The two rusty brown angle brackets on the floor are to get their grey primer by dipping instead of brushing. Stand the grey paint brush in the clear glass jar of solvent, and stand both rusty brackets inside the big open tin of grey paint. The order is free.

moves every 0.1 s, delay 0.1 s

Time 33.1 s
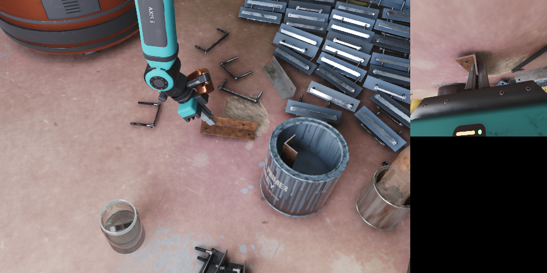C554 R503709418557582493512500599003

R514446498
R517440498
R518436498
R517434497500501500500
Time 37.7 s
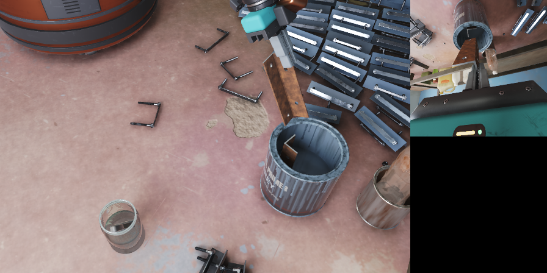C554 R540625385546582465561500579003

hold
hold
hold
hold
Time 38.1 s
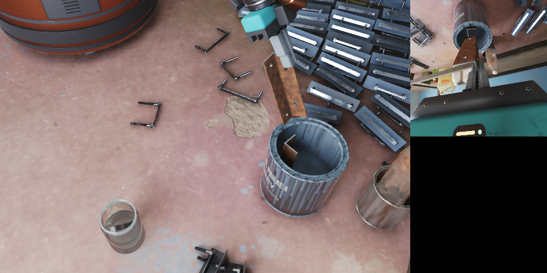C554 R540625385546582465561500579003

R500497501500500500504
hold
hold
hold
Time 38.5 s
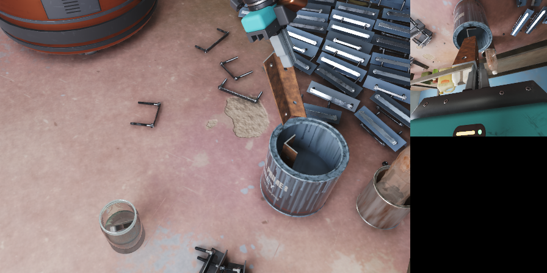C554 R540625385546582465561500579003

hold
R499498501
hold
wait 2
R503497495499502502500
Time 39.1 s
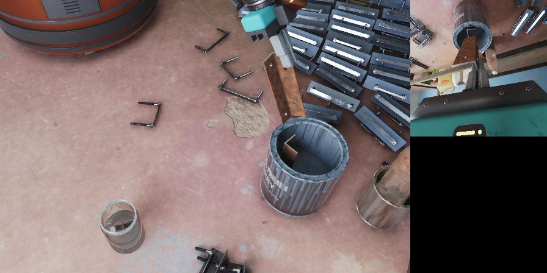C554 R540625386546582465561500579003

R507497489498504503500
R514497479498507506500
R519498472498509508500
R520497472500509507500
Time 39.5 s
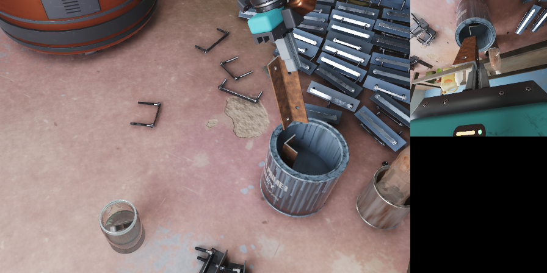C554 R543625381540583461565504576003

R519497477502507505500
R516497482503505504500
R516497484504504503500
R518499484506504503500
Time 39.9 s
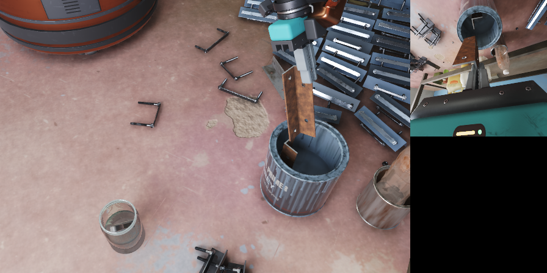C554 R549625373531586460571507570003

R522504481509504503500
R525512480511504503500
R525523480512503504500
R521534483512501506500
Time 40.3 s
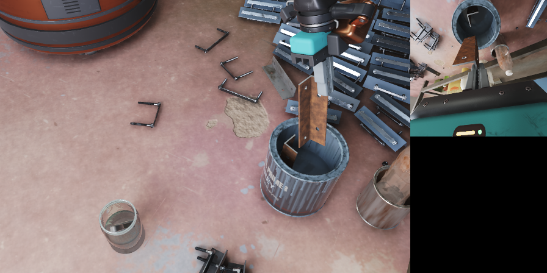C554 R556628367525592469574503567003

R516543486511500507500
R512548488510500508500
R509551490508500507500
R507553493506500506500
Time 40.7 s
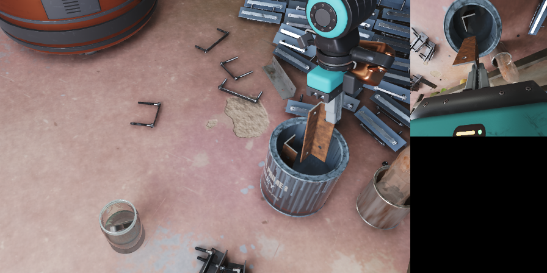C554 R561643362517597481574500567003

R505554495504500504500
R503555497503500503500
R502554498502500502500
R501551498502500501500
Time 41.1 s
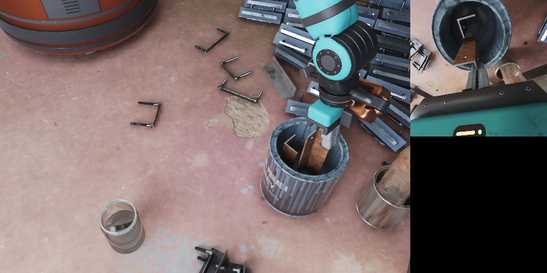C554 R563662360512598486574500567003

R501545498501500501500
R501536499
R500527500
R500519500
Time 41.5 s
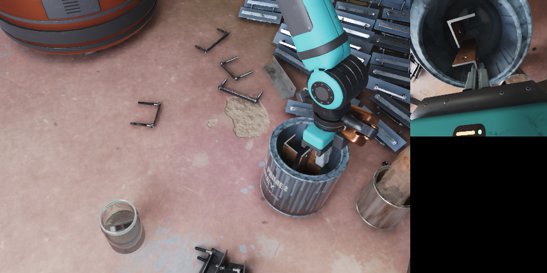C554 R564677360511599488574500567003

R499513500
R500508501
hold
R500500501
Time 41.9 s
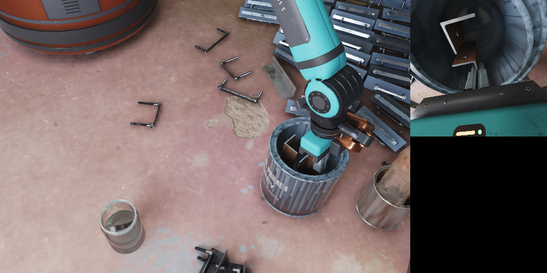C554 R564682360511599488574500567002

R500500501501500500500
hold
hold
R499500501
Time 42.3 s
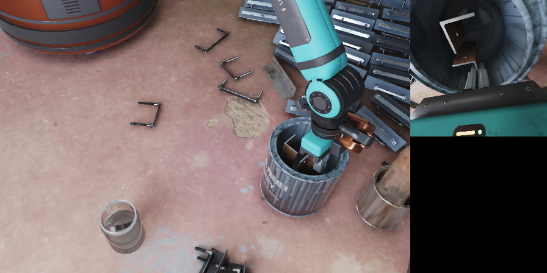C554 R564682359510599488574500567003

R499501501500500500518
hold
hold
hold
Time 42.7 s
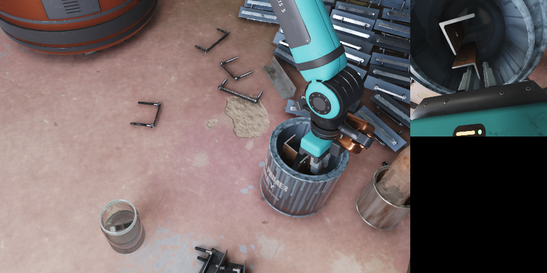C554 R564683360510599488574500567021

R500497500
R500492500
R500485500
R500472500
R500459500
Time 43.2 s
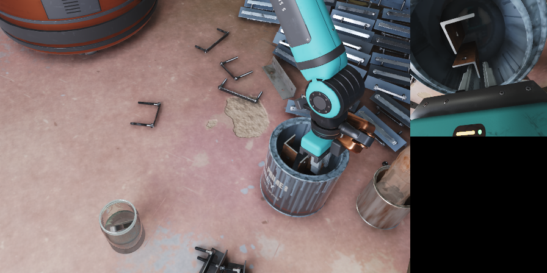C554 R564681360510599488574500567021

R499448501
R497443504
R491443511500500499500
R484446519499500499500
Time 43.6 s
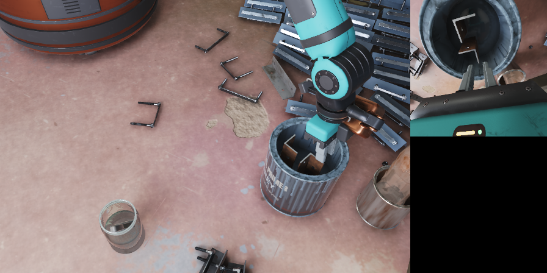C554 R563667360510599488574500567021

R474450529497500498500
R467454537496500497500
R463458541496500496500
R464461541496500496500
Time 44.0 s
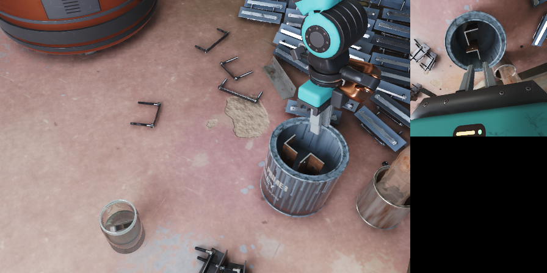C554 R556650368513598485574500567021

R469468534497500497500
R477476526497500498500
R486485515
hold
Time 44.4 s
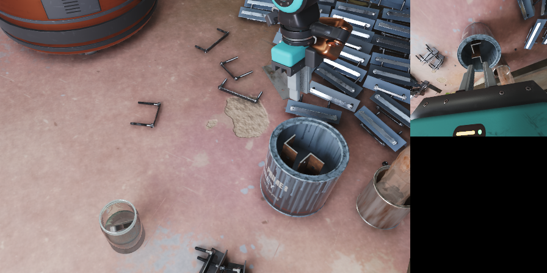C554 R546639380517597481574500567021

hold
R500498501
hold
hold
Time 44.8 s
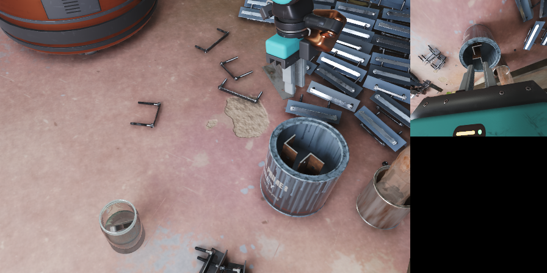C554 R544638381517597480574500567021

hold
hold
hold
hold
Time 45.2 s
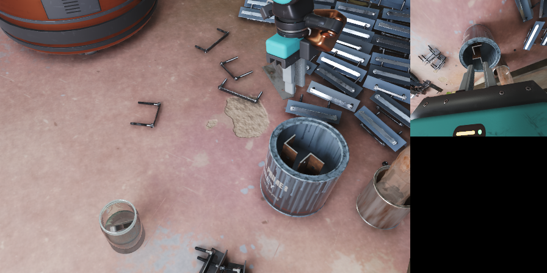C554 R544638381517597480574500567021

hold
hold
hold
hold
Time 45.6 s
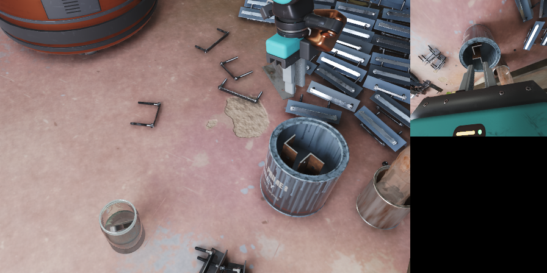C554 R544638381517597480574500567021

done
